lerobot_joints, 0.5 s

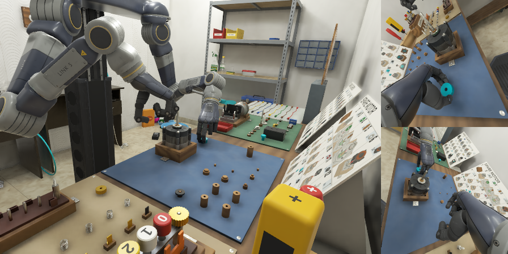R joints 61 36 -62 117 59 -94 -24, 407 -162 153, 0 0 -100, 58 81 0, 23, tips 16 21 106, 17 74 108, 6 44 74, -10 40 66, -21 39 60. L joints 72 24 -81 103 52 -84 -52, 392 142 21, -2 5 -100, -33 94 5, 31, tips 15 -23 124, 24 -68 125, 6 -69 125, -10 -40 63, -21 -39 57. Torso joints 619. Base. Camera 764 -585 332, -49 82 -32, 85 53 6
{"right_j1.pos": 61.0, "right_j2.pos": 36.4, "right_j3.pos": -61.8, "right_j4.pos": 116.5, "right_j5.pos": 59.4, "right_j6.pos": -94.3, "right_j7.pos": -24.0, "right_grip.pos": 24, "right_thumb_x.pos": 16.5, "right_thumb_y.pos": 20.7, "right_thumb_z.pos": 106.4, "right_index_x.pos": 16.6, "right_index_y.pos": 73.6, "right_index_z.pos": 107.9, "right_middle_x.pos": 6.4, "right_middle_y.pos": 43.8, "right_middle_z.pos": 74.0, "right_ring_x.pos": -10.1, "right_ring_y.pos": 40.2, "right_ring_z.pos": 65.6, "right_little_x.pos": -21.2, "right_little_y.pos": 39.1, "right_little_z.pos": 59.5, "left_j1.pos": 71.5, "left_j2.pos": 24.3, "left_j3.pos": -81.4, "left_j4.pos": 102.8, "left_j5.pos": 52.3, "left_j6.pos": -84.4, "left_j7.pos": -52.3, "left_grip.pos": 32, "left_thumb_x.pos": 15.4, "left_thumb_y.pos": -22.6, "left_thumb_z.pos": 124.1, "left_index_x.pos": 23.7, "left_index_y.pos": -68.1, "left_index_z.pos": 125.3, "left_middle_x.pos": 5.7, "left_middle_y.pos": -68.7, "left_middle_z.pos": 125.3, "left_ring_x.pos": -9.5, "left_ring_y.pos": -40.0, "left_ring_z.pos": 62.8, "left_little_x.pos": -21.0, "left_little_y.pos": -39.4, "left_little_z.pos": 56.7, "t1.pos": 618.7, "forward.pos": 0.0, "left.pos": 0.0, "turn_left.pos": 0.0}

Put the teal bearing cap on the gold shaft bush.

{"right_j1.pos": 61.0, "right_j2.pos": 36.3, "right_j3.pos": -61.9, "right_j4.pos": 116.5, "right_j5.pos": 59.4, "right_j6.pos": -94.3, "right_j7.pos": -24.1, "right_grip.pos": 24, "right_thumb_x.pos": 16.5, "right_thumb_y.pos": 20.6, "right_thumb_z.pos": 106.5, "right_index_x.pos": 16.3, "right_index_y.pos": 74.2, "right_index_z.pos": 107.2, "right_middle_x.pos": 6.4, "right_middle_y.pos": 43.8, "right_middle_z.pos": 74.1, "right_ring_x.pos": -10.2, "right_ring_y.pos": 40.2, "right_ring_z.pos": 65.3, "right_little_x.pos": -21.0, "right_little_y.pos": 38.8, "right_little_z.pos": 58.9, "left_j1.pos": 62.8, "left_j2.pos": 31.6, "left_j3.pos": -75.2, "left_j4.pos": 108.2, "left_j5.pos": 58.1, "left_j6.pos": -88.9, "left_j7.pos": -43.0, "left_grip.pos": 16, "left_thumb_x.pos": 15.5, "left_thumb_y.pos": -37.6, "left_thumb_z.pos": 121.1, "left_index_x.pos": 22.8, "left_index_y.pos": -61.5, "left_index_z.pos": 123.7, "left_middle_x.pos": 5.6, "left_middle_y.pos": -61.2, "left_middle_z.pos": 122.9, "left_ring_x.pos": -9.5, "left_ring_y.pos": -40.0, "left_ring_z.pos": 57.5, "left_little_x.pos": -20.9, "left_little_y.pos": -39.7, "left_little_z.pos": 53.7, "t1.pos": 619.2, "forward.pos": 0.1, "left.pos": 0.1, "turn_left.pos": 0.0}
